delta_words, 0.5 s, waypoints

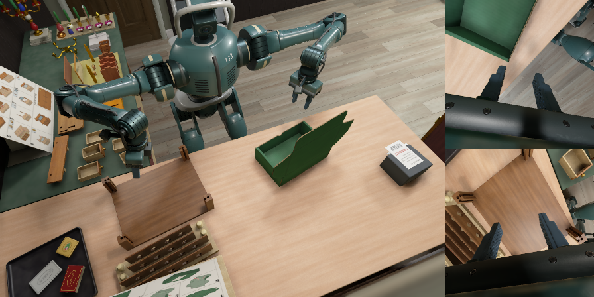R -311 726 450, -25 97 -2, -10 0 100, 60. L 271 783 759, 0 100 -1, -71 1 70, 45. Base. Camera 968, -4 82 57, 100 5 0

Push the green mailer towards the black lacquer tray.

R right 0 L right 0 B508488495
